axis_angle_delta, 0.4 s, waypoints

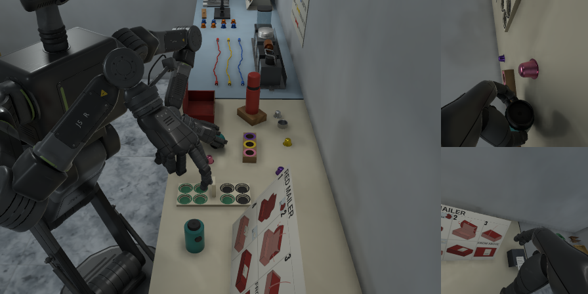R 495 -123 1257, 0 0 -100, 100 0 0, 96, tips 15 -12 123, 24 105 124, 6 106 125, -10 40 66, -22 39 59. L 175 460 836, 7 76 -64, -100 8 0, 50, tips 14 -14 125, 23 -80 125, 5 -79 125, -10 -40 58, -21 -40 53. Base. Camera 890 -576 1778, -44 66 -61, 83 56 0

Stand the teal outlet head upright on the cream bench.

right position: 0.0 0.0 0.0; rotation: 0.50 0.86 0.02 0.1; thumb: 0.0 0.0 0.0; index: -0.1 0.0 0.0; middle: 0.0 0.0 0.0; ring: 0.0 0.0 0.0; little: 0.0 0.0 0.0
left position: 0.0 0.1 0.9; rotation: -1.00 0.03 -0.01 2.0; gripper: 3.6; thumb: 0.4 -3.0 -0.7; index: -0.1 1.7 -0.3; middle: 0.0 1.3 -0.3; ring: -0.1 -0.1 -0.2; little: 0.0 -0.2 -0.2
base: 0.0 0.0 0.0
